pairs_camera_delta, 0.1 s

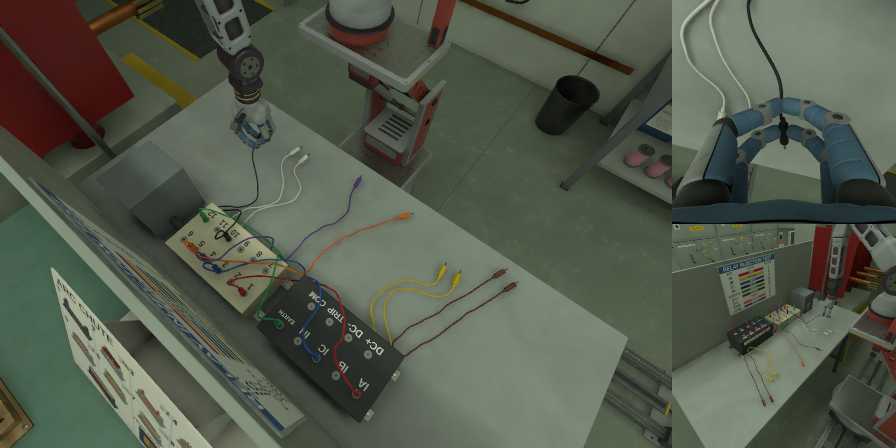R -220 -234 947, -6 49 87, -96 -28 9, 0, tips 18 -6 142, 18 4 142, -18 9 144, -18 -11 144. Base. Camera 830, 1 -45 -89

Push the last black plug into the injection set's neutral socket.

position x=+23 y=+27 z=-42 rotation rx=-3.1 ry=-5.2 rz=-3.5 thumb thumb_x=+0 thumb_y=+24 thumb_z=-15 index index_x=+0 index_y=-35 index_z=-28 middle middle_x=+0 middle_y=-41 middle_z=-31 ring ring_x=+0 ring_y=+42 ring_z=-30 | base forward=+0 left=+0 turn_left=+0.0
